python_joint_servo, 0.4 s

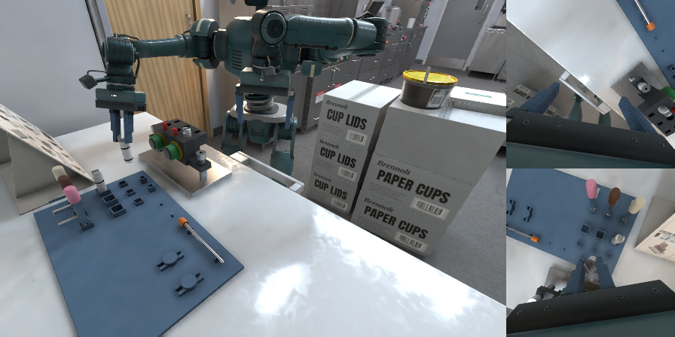R joints 90 44 -82 85 -104 83 40, 596 -250 179, 35 1 -94, 1 -100 0, 22. L joints 107 25 -95 80 -75 95 -125, 515 110 234, 0 0 -100, 0 -100 0, 110. Torso joints 411. Base. Camera 1113 209 498, -81 -17 -56, -21 98 2
right.servo_j([1.573, 0.767, -1.423, 1.482, -1.809, 1.447, 0.701])
right.gripper.move(0.022)
left.servo_j([1.874, 0.438, -1.660, 1.393, -1.308, 1.659, -2.187])
left.gripper.move(0.110)
torso.move(0.411)
base.move(0.000, 0.000, 0.000)

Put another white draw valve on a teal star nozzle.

right.servo_j([1.657, 0.770, -1.465, 1.694, -1.819, 1.604, 1.187])
right.gripper.move(0.000)
left.servo_j([1.877, 0.437, -1.659, 1.391, -1.306, 1.662, -2.188])
torso.move(0.409)
